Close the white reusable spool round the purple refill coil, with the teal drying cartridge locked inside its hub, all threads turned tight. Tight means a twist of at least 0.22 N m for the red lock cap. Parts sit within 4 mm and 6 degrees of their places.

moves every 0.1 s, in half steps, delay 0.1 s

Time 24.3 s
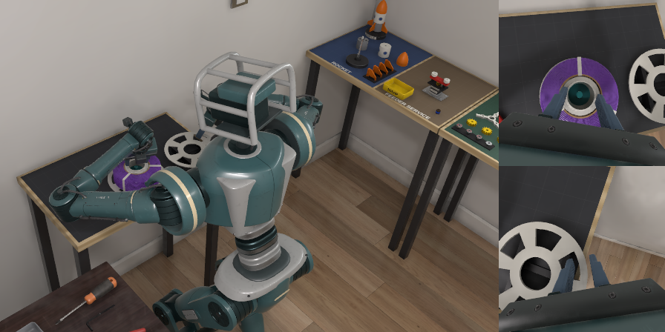C541 R488841686463592512530500595029e582798674 L436828629484589542594500535053e402797547

R500500500500500500479
hold
hold
hold
hold
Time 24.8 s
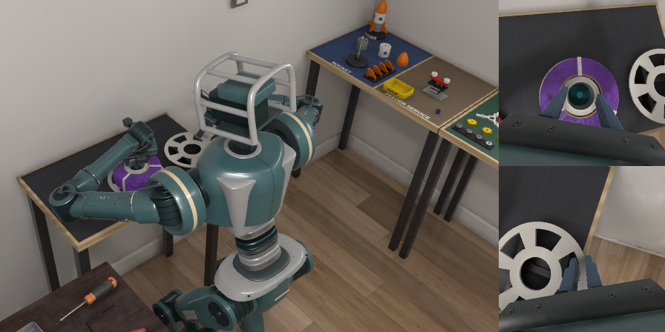C541 R488841686464592512530500595011e582798674 L436828629484589542594500535053e402797547

hold
R500500500500500500496
R500500500500500500504
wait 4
R500486500 L500482500
R496470499 L497468497499498499500
R474450484 L483472477494486495500
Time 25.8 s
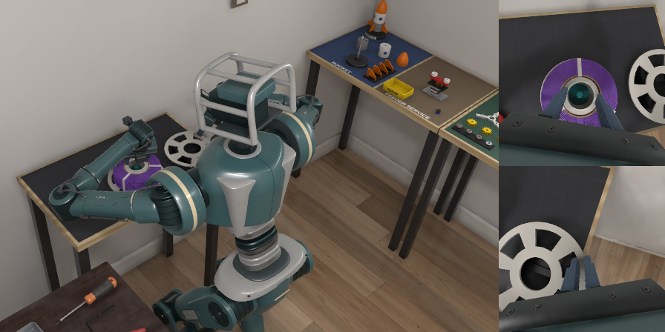C541 R488839686463592512530500595011e582798675 L436825629484589542594500535053e402797548

R449440467500502500500 L467486456491474492512
R430446456 L455498446489470488500
R421462450500502500500 L455504443488468486500
R415476448 L455508443487466488500
